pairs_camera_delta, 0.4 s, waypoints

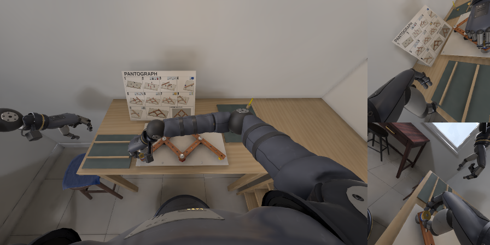R -204 157 596, 0 61 79, -100 2 -1, 16, tips 14 32 124, 23 64 126, 5 62 125, -10 40 58, -21 40 53. L -475 48 576, 0 60 80, -56 66 -50, 41, tips 15 -19 124, 24 -75 125, 6 -75 125, -10 -40 65, -21 -39 59. Base. Head -9 53. Camera 639, 0 -60 -80

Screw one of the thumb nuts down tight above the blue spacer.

R: position x=-1 y=+3 z=-1 rotation rx=+0.3 ry=+27.0 rz=+35.4 grip=-15 thumb thumb_x=+6 thumb_y=+31 thumb_z=-14 index index_x=-2 index_y=-19 index_z=-7 middle middle_x=+1 middle_y=-14 middle_z=-6 ring ring_x=+0 ring_y=+2 ring_z=-3 little little_x=+0 little_y=+1 little_z=-1 | L: position x=+0 y=+0 z=+0 grip=+1 thumb thumb_x=+0 thumb_y=+0 thumb_z=+0 index index_x=+0 index_y=+0 index_z=+0 middle middle_x=+0 middle_y=+0 middle_z=+0 ring ring_x=+0 ring_y=+0 ring_z=+0 little little_x=+0 little_y=-1 little_z=-1 | base forward=+0 left=+0 turn_left=+0.0
